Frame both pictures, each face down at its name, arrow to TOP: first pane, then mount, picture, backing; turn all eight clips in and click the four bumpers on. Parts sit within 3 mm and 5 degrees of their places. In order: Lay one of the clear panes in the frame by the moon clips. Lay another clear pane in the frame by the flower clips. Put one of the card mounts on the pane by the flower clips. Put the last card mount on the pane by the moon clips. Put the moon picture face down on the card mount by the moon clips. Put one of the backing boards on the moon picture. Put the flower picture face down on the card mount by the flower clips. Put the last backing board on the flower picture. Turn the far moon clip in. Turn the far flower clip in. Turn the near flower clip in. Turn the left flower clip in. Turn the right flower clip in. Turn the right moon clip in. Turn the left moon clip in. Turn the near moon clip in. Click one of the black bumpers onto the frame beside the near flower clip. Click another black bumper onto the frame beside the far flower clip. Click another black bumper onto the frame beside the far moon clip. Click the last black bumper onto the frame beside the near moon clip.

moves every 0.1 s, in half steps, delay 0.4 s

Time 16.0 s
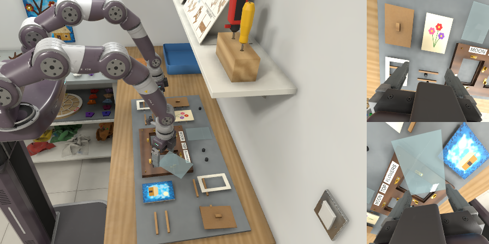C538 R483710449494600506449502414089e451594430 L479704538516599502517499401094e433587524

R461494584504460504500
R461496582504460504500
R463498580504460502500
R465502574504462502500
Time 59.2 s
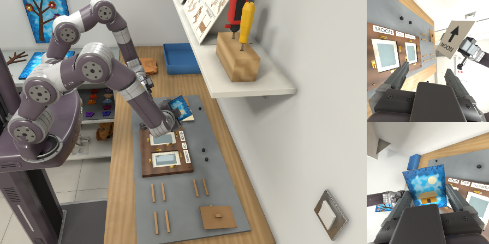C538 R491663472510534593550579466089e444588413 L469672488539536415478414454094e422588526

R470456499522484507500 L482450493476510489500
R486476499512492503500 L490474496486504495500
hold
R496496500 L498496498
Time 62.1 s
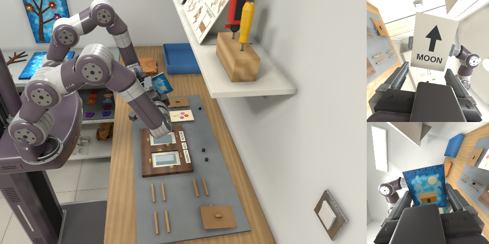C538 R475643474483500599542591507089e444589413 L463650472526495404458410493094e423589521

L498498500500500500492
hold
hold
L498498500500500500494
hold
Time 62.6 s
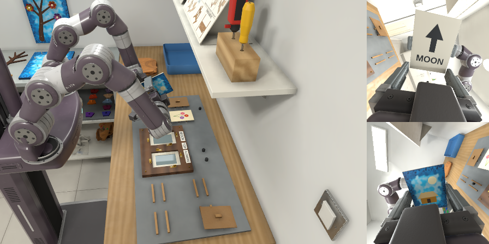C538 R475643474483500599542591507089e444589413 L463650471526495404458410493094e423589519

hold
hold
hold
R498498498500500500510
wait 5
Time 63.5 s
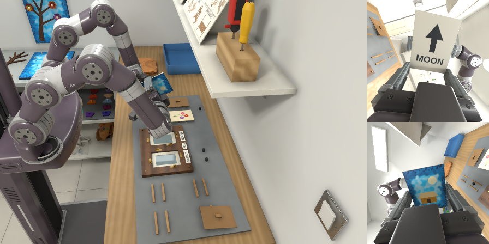C538 R475643474484500599541591507094e444589413 L463650471526495404458409493089e423589519

hold
Re508496502 Le498500500
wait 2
R501502478498500498460 L493506520502500500500
R510508460496502496460 L492516538508498502500
R531532465484512493460 L505544534520492509500
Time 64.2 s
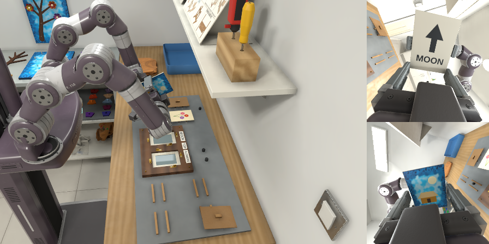C538 R475643474483500599541591507094e444588413 L463650471526495404458409493089e423589519

R549560482471522487478 L521574523535486517500
R564576487463530482500 L529596527545480520500
R571582481457532478500 L532604539549476522500
R575580469453534476500 L528602551551474522500
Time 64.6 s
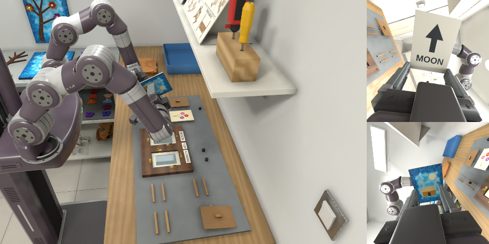C538 R479647468487505599544590501045e445589410 L463655476528503404461409486089e422589523

R576576459453536476500 L525598563553472522500
R576568447453536478500 L523590575553470522500
R575562437453536478500 L520582583551468520500
R577554425453534478500 L516572587551468516500
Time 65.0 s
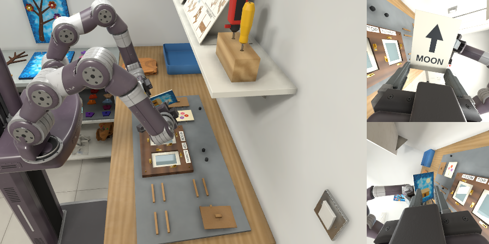C538 R493664464511534594553578466032e445589409 L470676484539538416479415452089e423590523

R578546413453534478500 L514564589553468514500
R578536401453536478500 L514552586555470512500
R578526393453538478500 L511540578557474512500
R575518383451538478500 L511524568559478512500
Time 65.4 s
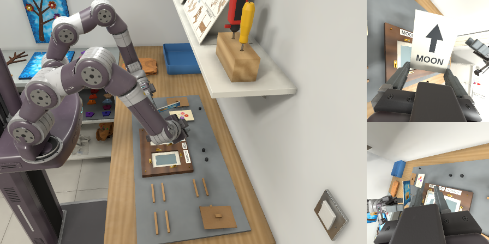C538 R507676454535555576552556435032e445589409 L474692498546566441501433426089e422590523

R571510375451536480500 L504514550555482512500
R559506373455536486500 L484512505539492522500
R545504376458534492500 L464514461521500533500
R526508405468526501500 L466512447511504532500
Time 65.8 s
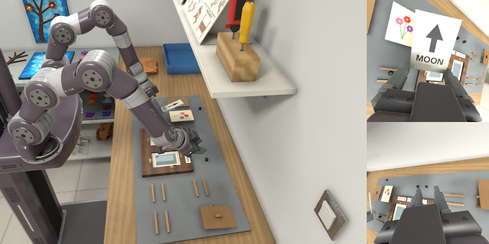C538 R526684430562568539536519409032e446592408 L477703518547587486524472407089e421590518

R506516442480516509500 L474508451503506524500
R496520462489510512500 L478504455499506518500
R493520466491508514500e530494493 L478506455497506516500e515496485
R491520466493508516500e522504493 L478504453497506516500e505506474
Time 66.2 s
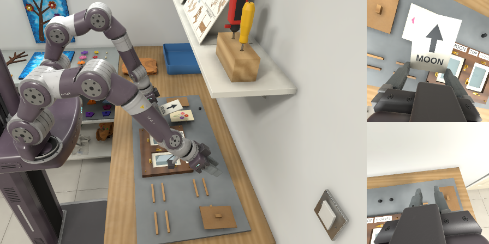C538 R536686408571570507518492402032e445596406 L473706515532595505529495404089e422589510

R491524466493508518500e512522493 L478502447497508518500e503508470
R486542459497508532500 L479498429503510524500e504510454
R484564451504506548500 L480498417505512528500e508516442
R506566460514498547500 L489512438505508520500e516524453
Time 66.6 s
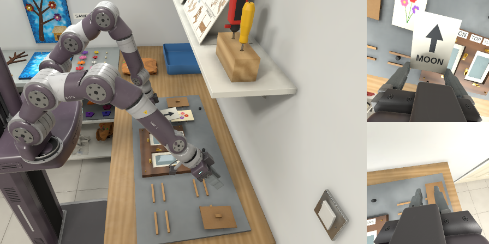C538 R535692398563578495512484402032e449599405 L469707505518598503525499403089e430587502

R525558475520492537500 L497528470502504510500e521530475
R522548493515492521500 L500524492e516522491
R508540502506496508500 L498510500e508510496
R498522502 Le504504500
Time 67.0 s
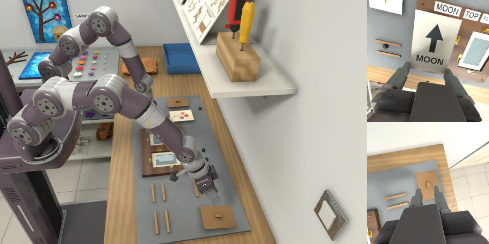C538 R535703390538592497513491401032e457609399 L466708490501600506518506402089e431590492

R496508500500500498500
R498502500
hold
hold
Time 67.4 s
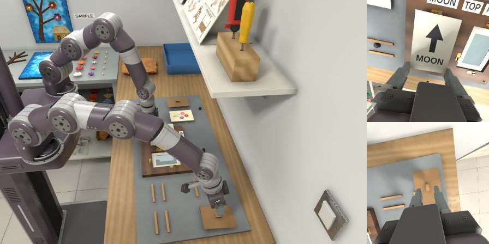C538 R538712389529596505517500401032e462622396 L466711489500600506517506402089e433592491

hold
hold
hold
R496496502 L498498502
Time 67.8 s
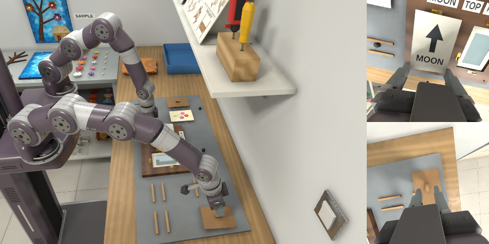C538 R538713389529596505517500401032e462623396 L466711489500600506517506402089e433592491

R496496504 L498498504
hold
hold
hold
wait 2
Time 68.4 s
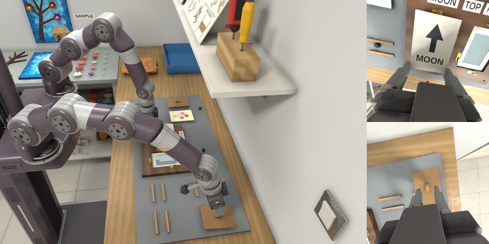C538 R538712389529596505517500401032e462622396 L466711489500600506517506402089e433592491

hold
R500518504500502500500 L498520502
R504538506 L498540502502500500500
R504544506500502500500 L500542502
R502534504500502498500 L502530498
R498524504500502498500 L500518496
R496516502 L500510496
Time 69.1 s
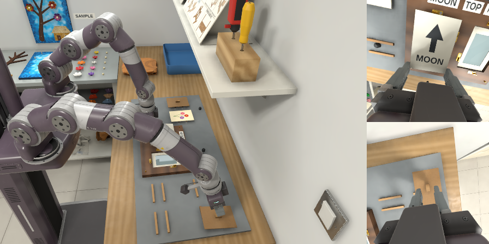C538 R538715389529596505516500401032e463626396 L466714489500600506517506402089e435596491

R498506502 L502508498
R498500500500500500475 L502508500496500500500
R498498502 L502506502494502498500
L502504504492500498500
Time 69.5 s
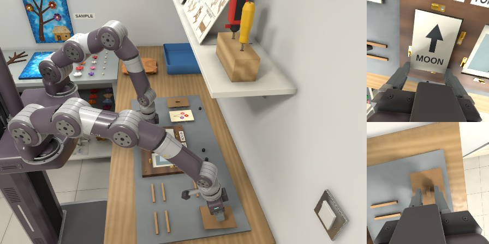C538 R539723390529596504515500401032e463631396 L466720489500600507517507402089e438600490

L502502504494500498500
L500500504498500500510
L498498502500500500500
hold
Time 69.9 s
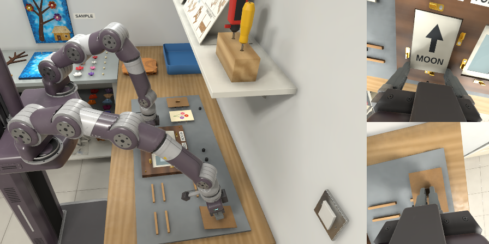C538 R539723390529596504515500401011e464632396 L467722488500600505517505402089e438601490

hold
hold
hold
hold
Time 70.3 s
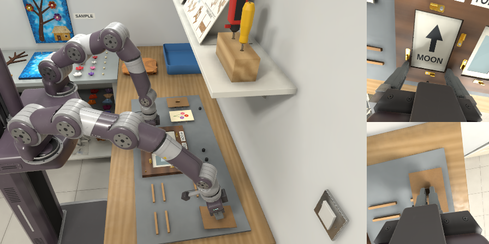C538 R539723390529596504515500401011e464632396 L467722489501600502517502401094e439601492

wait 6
L498488502
L500478502500500500460
L504478500500500500460
L508486500500500500460
L506492502500500500460
L500496502500500500460
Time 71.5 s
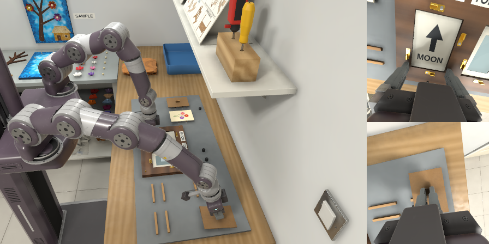C538 R539723390529596504515500401011e464632396 L467721489500600502517502401094e438599492

L498498502500500500484
L498500502
L498506502
L498512500
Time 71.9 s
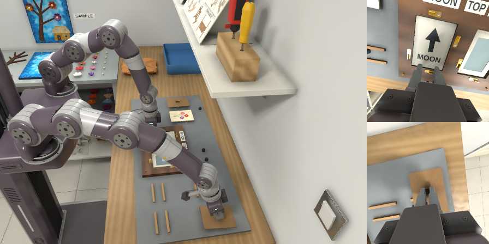C538 R539723390529596504515500401011e464632396 L469719489500600503517503401016e437599492

L498516500
L498516502
L500510502
L500506502
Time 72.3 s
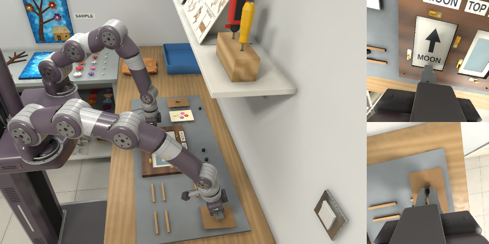C538 R539723390529596504515500401011e464632396 L469719489500600503517503401000e438600492

L502502502
L504500502
hold
L500498502
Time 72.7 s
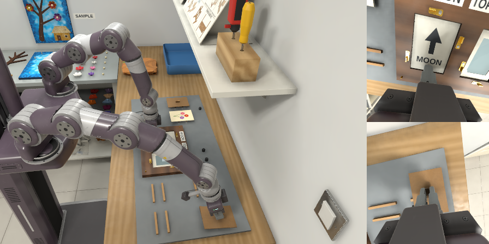C538 R539723390529596504515500401011e464632396 L469722489500600503517503401000e439602492

L498490502
L498482502
L498478502
L498480500
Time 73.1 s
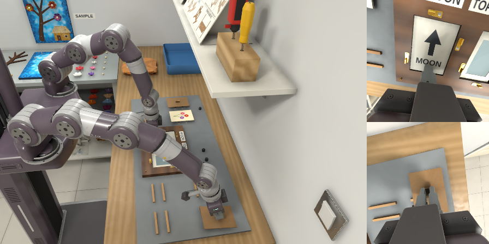C538 R539723390529596504515500401011e464632396 L470723489500600503517503401000e440602492

L498486500
L496494500500500500540
L488498501500500500540
L480500501500500500540
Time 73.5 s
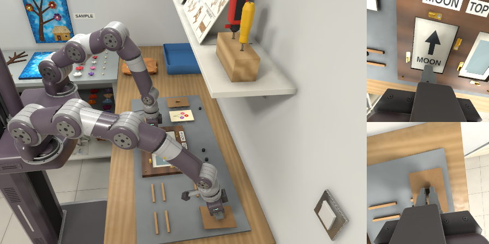C538 R539723390529596504515500401011e464632396 L470720489500600503517503401000e438600492

L484498501500500500540
L492498500500500500540
L498498500500500500515
hold
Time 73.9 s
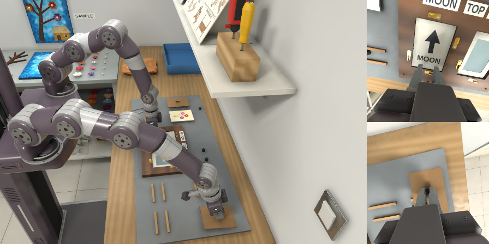C538 R539723390529596504515500401011e464632396 L469719489500600503517503401052e437598492

hold
hold
hold
hold
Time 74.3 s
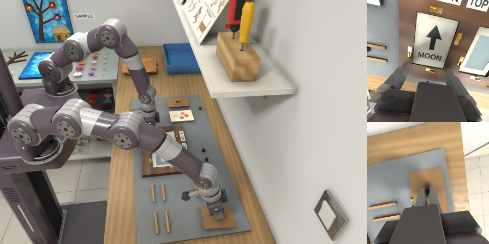C538 R539723390529596504515500401011e464632396 L467718489500600503517503401094e437598492

hold
R496472504 L502476508500500498500
R491450512 L511458520500500496500
R474446543500500498500 L530462545500500492500
R457462574 L549478572499500488500
R450472590 L562488587501500484500
R448476594498498500500 L566492591501500484500
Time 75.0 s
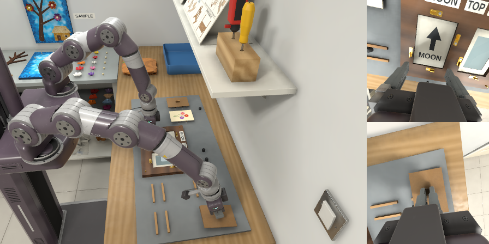C538 R539720390529595504515500401011e463630397 L468715490501600503517503401094e436597492

R446480594 L566492589501500484500
R444482594 L566492589503500484500
R444482596500500500500 L566494589503498482500
R446482596 L566498589503498482500
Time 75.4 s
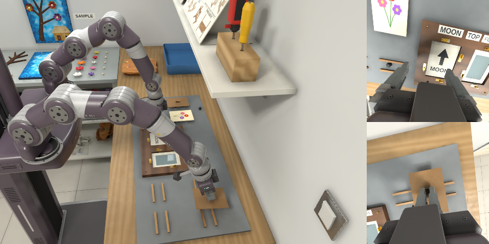C538 R529712407531595503515499401011e458612407 L481711507511599503517501401094e436595504

R446484596 L564500587503500484500
R446486596500498498500 L561504581501500484500
R446488596 L544514558501500488500
R444490596 L521524533502500492500
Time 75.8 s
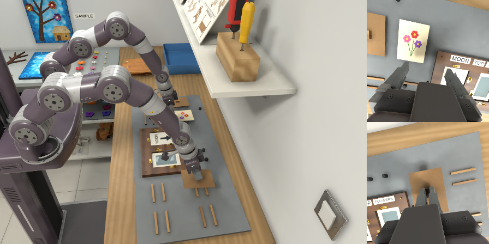C538 R519709425531595503515498401011e454605415 L493710523521598504518500402094e438598512

R444492594500500500500 L509520514
R444492594
R446492596500500498500
R446494596
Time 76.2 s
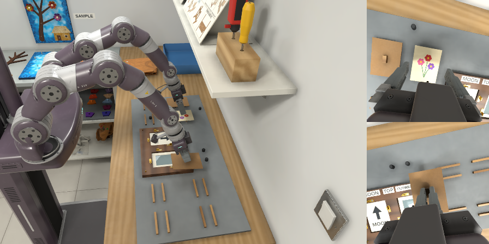C538 R506706447532595502516497401011e445599430 L504713538530595504517499401094e441607522

R444498594
R446498594500498500500
R446498594
R448502590500500498500
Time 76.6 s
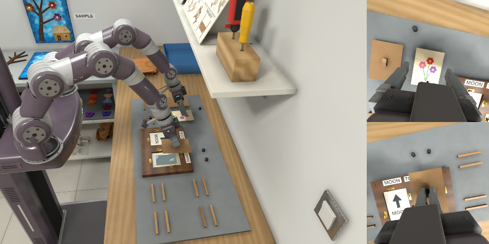C538 R496705464533594501516495401011e439598438 L505714539531595505517499402094e441608523

R463514564500500498500
R477524535
R491520512
R496508502
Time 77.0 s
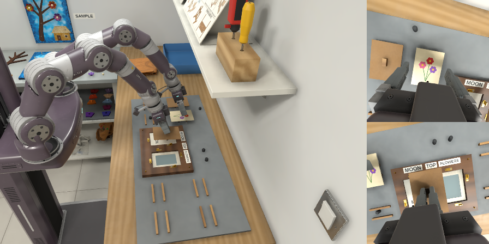C538 R485705484534594500516495401011e431600449 L505714539531595505517499402094e441608523

hold
hold
hold
R500498498
